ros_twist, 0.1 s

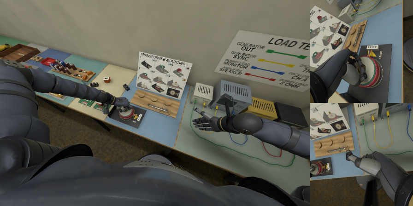R 342 -150 228, -14 80 -58, 60 -40 -70, 30, tips 86 61 87, 21 106 124, 4 107 125, -13 107 121, -29 103 103. L 440 281 62, -4 1 -100, -47 88 2, 1, tips 22 -35 106, 20 -56 108, 7 -45 63, -10 -42 56, -22 -42 51. Base. Head 10 57. Camera 118 10 736, 53 9 -84, 17 -99 0

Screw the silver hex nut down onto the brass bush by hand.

right_twist: {linear: {x: 0.000, y: 0.000, z: 0.000}, angular: {x: 0.00, y: 0.00, z: 0.00}}
right_gripper: {position: 0.030}
right_thumb: {thumb_x: 0.000, thumb_y: 0.000, thumb_z: 0.000}
right_index: {index_x: 0.000, index_y: 0.000, index_z: 0.000}
right_middle: {middle_x: 0.000, middle_y: 0.000, middle_z: 0.000}
right_ring: {ring_x: 0.000, ring_y: 0.000, ring_z: 0.000}
right_little: {little_x: 0.000, little_y: 0.000, little_z: 0.000}
left_twist: {linear: {x: 0.000, y: 0.000, z: 0.000}, angular: {x: -0.02, y: 0.03, z: -0.59}}
left_gripper: {position: 0.000}
left_thumb: {thumb_x: 0.000, thumb_y: 0.000, thumb_z: 0.000}
left_index: {index_x: 0.002, index_y: 0.017, index_z: -0.005}
left_middle: {middle_x: 0.000, middle_y: 0.000, middle_z: 0.000}
left_ring: {ring_x: 0.002, ring_y: -0.012, ring_z: -0.008}
left_little: {little_x: 0.000, little_y: 0.000, little_z: 0.000}
cmd_vel: {linear: {x: 0.000, y: 0.000}, angular: {z: 0.00}}
head: {pan: 0.00, tilt: 0.00}
